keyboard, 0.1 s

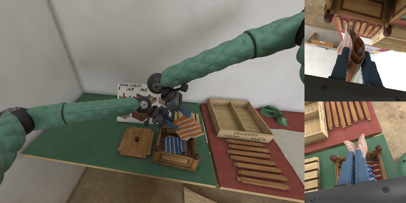R 167 407 441, 70 70 -16, -22 -1 -98, 3. L 125 509 463, 83 54 -18, 21 0 98, 22. Camera 732, 0 60 80, 100 0 0

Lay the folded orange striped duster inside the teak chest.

R> x3
